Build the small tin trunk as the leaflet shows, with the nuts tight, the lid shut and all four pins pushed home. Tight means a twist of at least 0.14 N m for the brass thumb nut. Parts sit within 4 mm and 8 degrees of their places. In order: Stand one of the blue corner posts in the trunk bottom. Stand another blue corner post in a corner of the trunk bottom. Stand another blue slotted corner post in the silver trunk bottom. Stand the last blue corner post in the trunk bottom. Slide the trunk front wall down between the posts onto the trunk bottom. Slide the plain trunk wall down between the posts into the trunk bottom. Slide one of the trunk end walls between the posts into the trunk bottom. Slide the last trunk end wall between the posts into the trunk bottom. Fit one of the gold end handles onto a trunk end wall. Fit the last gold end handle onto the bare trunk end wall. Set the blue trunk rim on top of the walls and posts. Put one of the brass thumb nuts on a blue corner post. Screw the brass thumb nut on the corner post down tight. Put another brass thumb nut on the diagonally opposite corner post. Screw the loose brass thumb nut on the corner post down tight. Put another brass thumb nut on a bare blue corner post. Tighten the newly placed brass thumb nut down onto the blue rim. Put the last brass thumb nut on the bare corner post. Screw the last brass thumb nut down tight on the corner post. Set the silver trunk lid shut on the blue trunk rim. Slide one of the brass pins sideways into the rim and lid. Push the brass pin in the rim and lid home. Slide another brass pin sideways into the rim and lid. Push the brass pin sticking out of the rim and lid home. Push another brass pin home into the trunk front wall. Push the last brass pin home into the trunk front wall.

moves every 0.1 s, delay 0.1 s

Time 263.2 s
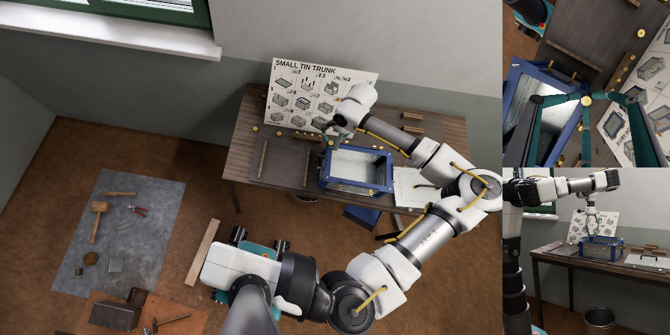C569 R581726366500600500512500599026t500480699i517510699m484510699e626636288

R498498499500430499500
R498499499500431499500e500504501
R498499499500431500500
R499498500500431500500
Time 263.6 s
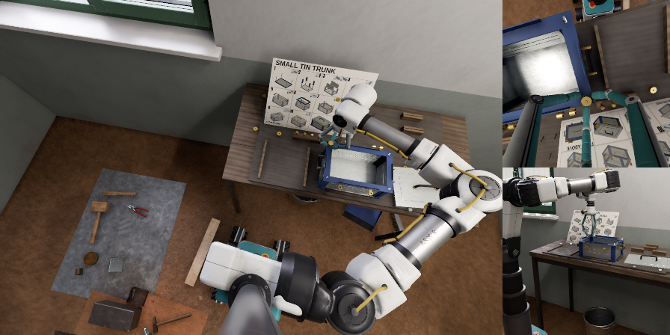C569 R581727366500600500434500576026t500480699i517510699m484510699e626638288

R499498500500430500500e501502499
R499498500500430500500
R499499499500430499500
R498499499500431499500e500504501
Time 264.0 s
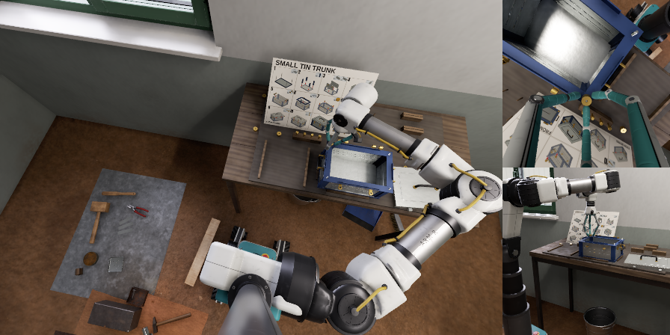C569 R581726367500600500400500502026t500480699i517510699m484510699e626638288

R499499499500431499500
R498499499500431500500
R498499499500431500500e502504498
R499499499500430500500
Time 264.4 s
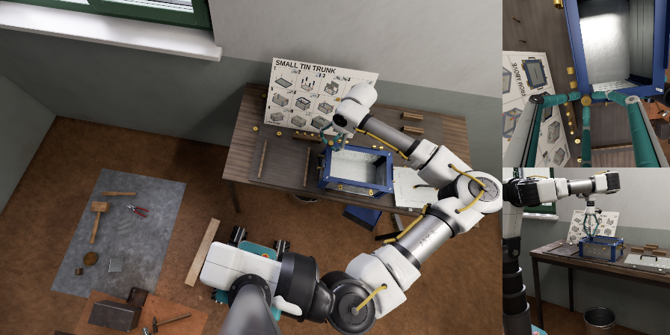C569 R581726366500600500431500427026t500480699i517510699m484510699e627640288

R499498499500430500500
R499499499500430500500e501503499
R499499499500431500500
R499499500500435499500
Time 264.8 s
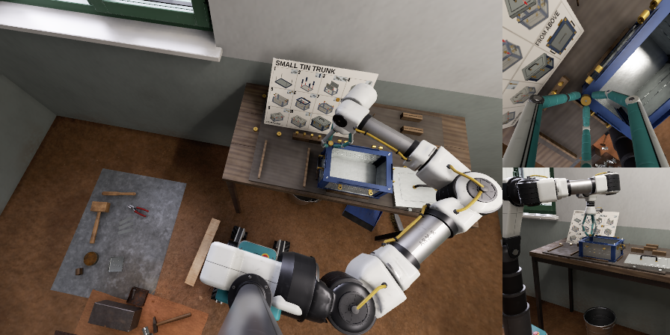C569 R581727367500600500508500400026t500480699i517510699m484510699e627642288

R498499499500454499500
R498499499500476500500e500500500
hold
hold
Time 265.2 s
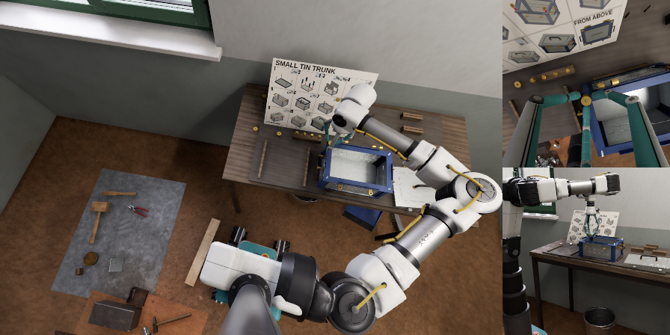C569 R581727366500600500556500417026t500480699i517510699m484510699e627642288

hold
R499499499500502500500t500502500i498499500m501499500
R499499499500507500500t500508500i493496500m506496500
R499499499501524500500t500501500i499499500m501499500
R498499499501544500500t500505499i493496498m507496498
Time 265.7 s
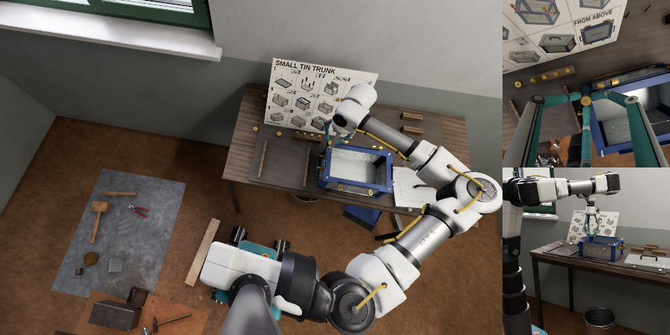C569 R581727367500600500554500416020t500483699i514508699m486508699e627642288

R498499499500560500500t500510496i487493495m512493495
R499498500500566500500t500513495i484491493m516490493
R499498500500569500500t500510497i487494495m512492496e499494500
R499498499500569500500t500509497
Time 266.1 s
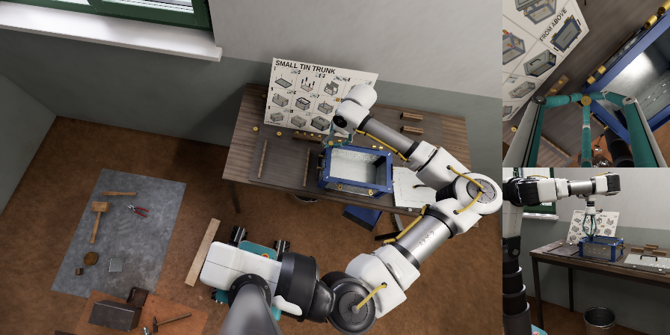C569 R580727367500600500496500400015t500486698i513506699m489507698e627643288

R499498499500570500500i487493495
R499498499500569500500m512493495e499497501
R499498499500570500500t500507498i490495496m510495496
R499498499500569500500e500495499
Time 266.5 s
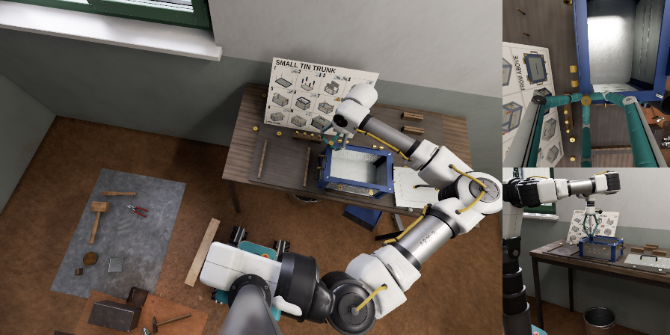C569 R580726366500600500423500436015t500486698i512507699m488507699e627640287

R499498499500570500500
R499498499500569500500
R499498499500570500500t500508497i488493495m511493495e499498501
R499498498500569500500t500507498i489494496m509494496
